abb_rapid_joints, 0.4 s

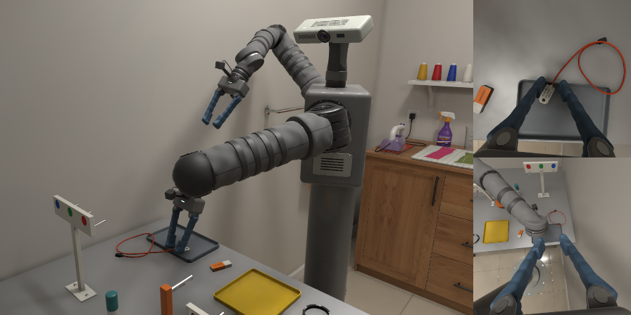R joints 140 27 -109 129 -95 48 27, 401 63 385, 38 50 -78, 88 -44 15, 33. L joints 76 46 -101 120 -163 114 99, 460 260 30, 21 33 -92, 85 -52 1, 31. Camera 49 1190 593, 22 -94 -27, -97 -24 1
T_ROB_R: MoveAbsJ [139.9,27.0,-108.6,128.7,-94.8,48.4,27.1], vmax, fine, tool0;
T_ROB_R: g_MoveTo 33.2;
T_ROB_L: MoveAbsJ [76.4,46.0,-101.5,119.8,-163.3,114.5,99.2], vmax, fine, tool0;
T_ROB_L: g_MoveTo 31.0;

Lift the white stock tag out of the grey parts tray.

T_ROB_R: MoveAbsJ [139.4,26.2,-108.9,128.8,-96.1,47.9,29.3], vmax, fine, tool0;
T_ROB_L: MoveAbsJ [80.3,48.0,-102.0,121.7,-159.4,113.4,100.0], vmax, fine, tool0;
T_ROB_L: g_MoveTo 39.0;
